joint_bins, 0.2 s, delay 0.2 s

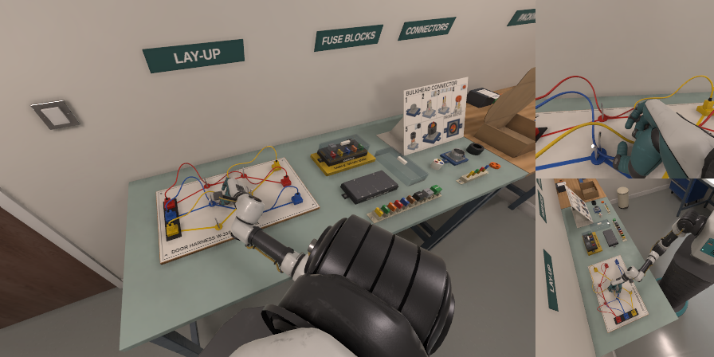R joints -3 19 89 -23 -30 89, 516 -386 36, 64 19 -74, 54 -79 27, 12, tips 17 28 106, 18 66 108, 7 44 74, -10 40 66, -21 39 60. Torso joints 435. Base. Head -52 45. Camera 42 -68 680, 43 -55 -72, -79 -62 0

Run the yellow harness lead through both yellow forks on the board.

128 128 128 128 128 128 33 128 128 128 128 128 128 128 128 128 128 128 128 128 128 128 128 128 128 128 128 128
